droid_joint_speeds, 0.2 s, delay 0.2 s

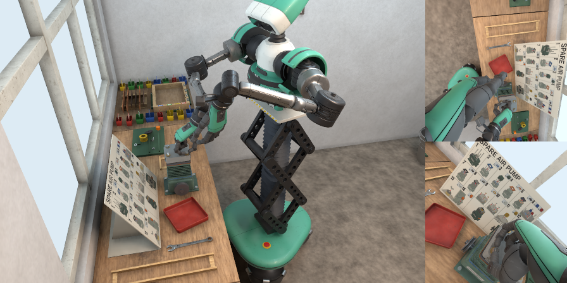R joints 76 5 -90 85 39 -85 88, 487 110 194, 0 0 -100, 100 -8 0, 3, tips 18 33 106, 21 59 108, 6 45 63, -10 42 56, -22 41 51. L joints 95 71 -72 90 -69 91 -49, 501 303 450, 32 -85 -41, 8 -41 91, 10, tips 69 -88 87, 29 -109 120, 5 -116 127, -18 -110 121, -41 -93 104. Torso joints 382. Base. Camera 838 1257 1057, -31 -77 -56, -91 40 -4

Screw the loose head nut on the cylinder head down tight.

[0.15, 0.28, -0.12, -0.17, 1.18, 1.18, -2.29, 0.89, 0.000, -0.014, -0.001, -0.001, 0.014, 0.000, 0.000, 0.000, 0.000, 0.000, 0.000, 0.000, 0.000, 0.000, 0.000, -0.01, 0.01, 0.00, 0.01, 0.00, -0.01, -0.01, 0.90, 0.000, 0.000, 0.000, 0.000, 0.000, 0.000, 0.000, 0.000, 0.000, 0.000, 0.000, 0.000, 0.000, 0.000, 0.000, 0.005, 0.000, 0.000, 0.00]
